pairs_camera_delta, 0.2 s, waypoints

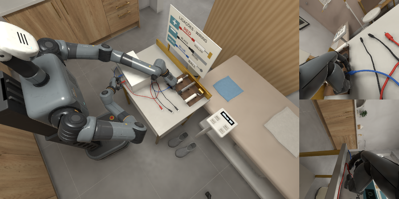R -219 -126 1137, 59 -12 80, -41 -89 17, 4, tips 17 32 108, 25 60 109, 6 44 73, -13 40 65. L 160 -96 1129, 11 32 94, -82 -50 26, 0, tips 15 -35 107, 25 -54 110, 6 -45 63, -14 -43 56. Base. Camera 1827, 0 -40 -92

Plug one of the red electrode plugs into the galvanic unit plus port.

R: position x=-2 y=+2 z=+1 rotation rx=+0.1 ry=+0.1 rz=+0.1 grip=+1 thumb thumb_x=+0 thumb_y=+0 thumb_z=+0 index index_x=+0 index_y=+0 index_z=+0 middle middle_x=+0 middle_y=-1 middle_z=+2 ring ring_x=+0 ring_y=+0 ring_z=+1 | L: position x=+2 y=-1 z=+1 rotation rx=+0.0 ry=+0.1 rz=+0.1 thumb thumb_x=+5 thumb_y=-19 thumb_z=-10 index index_x=-2 index_y=+18 index_z=-13 middle middle_x=+0 middle_y=+0 middle_z=+0 ring ring_x=+0 ring_y=+0 ring_z=+0 | base forward=+0 left=+0 turn_left=+0.0
